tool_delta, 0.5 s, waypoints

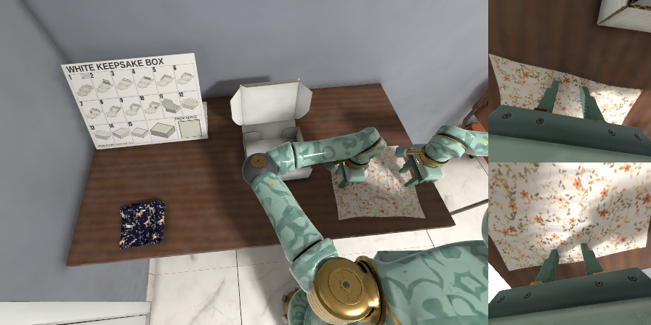R 528 747 365, 1 100 0, -2 0 100, 42. L 309 747 362, 0 100 0, -1 0 100, 40. Base. Camera 764, -2 87 50, 100 2 0

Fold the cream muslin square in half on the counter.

R500500506 L500500507 B500500500
